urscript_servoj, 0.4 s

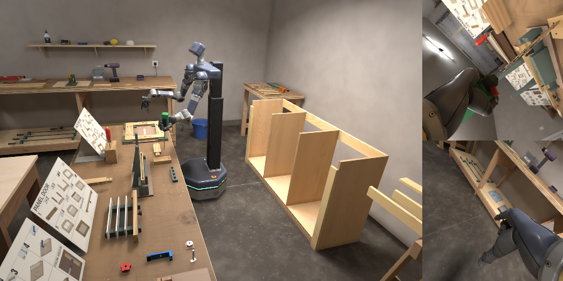R joints 54 36 -67 87 -4 -84 73, 540 -364 40, 10 -2 -100, 53 -84 7, 72, tips 15 -12 123, 15 105 124, 6 43 74, -10 40 66, -21 39 60. L joints 39 37 33 82 41 -49 -145, 460 723 259, 34 94 -6, -94 34 6, 0, tips 17 -37 119, 19 -50 122, 5 -43 120, -12 -46 120, -31 -54 110. Torso joints 571. Base. Camera 602 2332 924, -26 -87 -42, -96 27 3
servoj([0.9427, 0.6361, -1.1674, 1.5175, -0.0727, -1.4714, 1.2655]) # right
rq_move(65) # right
set_thumb([0.015, -0.012, 0.123]) # right
set_index([0.015, 0.105, 0.124]) # right
set_middle([0.006, 0.043, 0.074]) # right
set_ring([-0.010, 0.040, 0.066]) # right
set_little([-0.021, 0.039, 0.060]) # right
servoj([0.6798, 0.6441, 0.5722, 1.4297, 0.7088, -0.8529, -2.5297]) # left
rq_move(255) # left
set_thumb([0.017, -0.037, 0.119]) # left
set_index([0.019, -0.050, 0.122]) # left
set_middle([0.005, -0.043, 0.120]) # left
set_ring([-0.012, -0.046, 0.120]) # left
set_little([-0.031, -0.054, 0.110]) # left
set_torso([0.571])
set_base([0.000, 0.000, 0.0000])

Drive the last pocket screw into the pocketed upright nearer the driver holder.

servoj([0.9431, 0.6357, -1.1676, 1.5165, -0.0729, -1.4705, 1.2656]) # right
rq_move(64) # right
set_thumb([0.015, -0.013, 0.123]) # right
set_index([0.015, 0.105, 0.123]) # right
set_little([-0.020, 0.038, 0.059]) # right
servoj([0.7571, 0.6547, 0.5595, 1.3404, 0.8202, -0.8027, -2.7292]) # left
set_thumb([0.017, -0.061, 0.109]) # left
set_index([0.020, -0.034, 0.115]) # left
set_middle([0.005, -0.043, 0.119]) # left
set_ring([-0.012, -0.045, 0.120]) # left
set_little([-0.028, -0.050, 0.109]) # left
set_base([0.000, 0.000, 0.0001])
